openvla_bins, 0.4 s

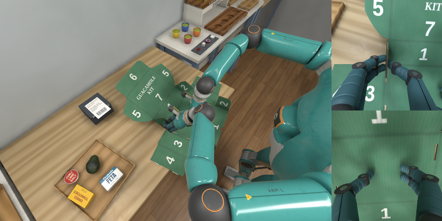R 135 15 858, -10 49 87, 45 -76 48, 58, tips 0 -37 145, 12 37 146, -12 38 146. L 10 58 767, -54 20 82, 46 -74 48, 0, tips 0 7 145, 12 -7 146, -12 -7 145. Base. Camera 1564, -1 -56 -83

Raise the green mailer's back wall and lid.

128 128 128 128 128 128 118 128 128 128 128 128 128 128 128 128 147 140 132 143 107 140 0 128 128 128 128 128 128 128 128 128 128 128 128
